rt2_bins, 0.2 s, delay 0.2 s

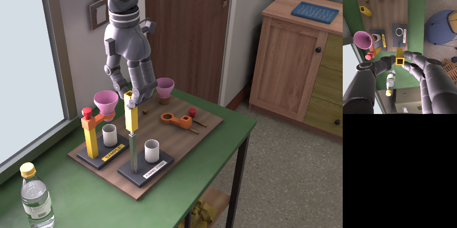R 646 -382 277, -1 1 -100, -73 68 2, 13, tips 0 -19 176, 15 17 178, -15 17 178. Base. Camera 552 358 804, 0 -79 -62, -100 -1 2

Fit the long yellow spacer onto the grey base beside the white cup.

0 128 128 122 128 128 128 254 128 128 128 128 128 128 128 128 128 128 128 128
